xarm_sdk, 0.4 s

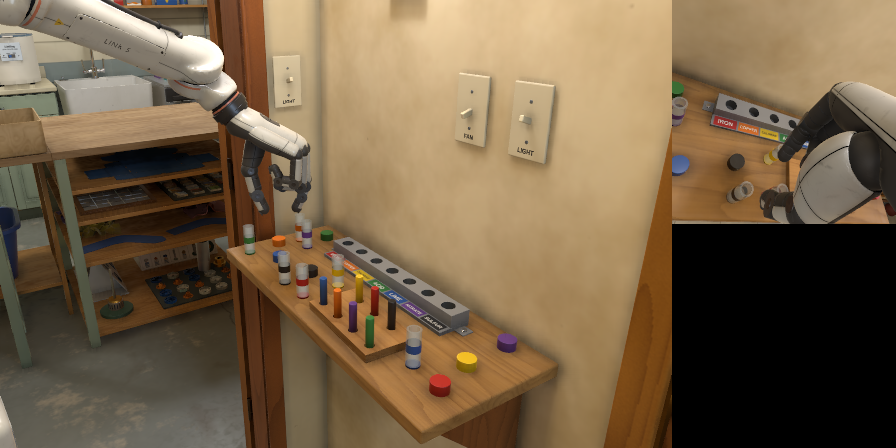R 702 68 171, -1 0 -100, 88 -48 0, 23, tips 21 35 176, 21 97 178, 9 62 106, -14 57 94, -31 56 85. Camera 160 -786 528, 58 73 -37, 78 -62 -1
arm.set_servo_cartesian([702.2, 67.6, 171.0, -179.7, 0.2, 61.5])
arm.set_gripper_position(145)
arm.move_thumb(21.2, 35.0, 176.5)
arm.move_index(21.5, 97.5, 178.4)
arm.move_middle(8.8, 61.7, 105.5)
arm.move_ring(-14.0, 57.3, 93.6)
arm.move_little(-30.6, 55.5, 84.9)

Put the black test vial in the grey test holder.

arm.set_servo_cartesian([703.1, 67.3, 138.8, -179.9, 0.1, 48.7])
arm.set_gripper_position(147)
arm.move_thumb(21.6, 35.2, 177.0)
arm.move_index(21.1, 98.0, 178.4)
arm.move_middle(8.3, 61.7, 105.6)
arm.move_ring(-14.1, 57.3, 93.6)
arm.move_little(-30.3, 55.6, 85.1)
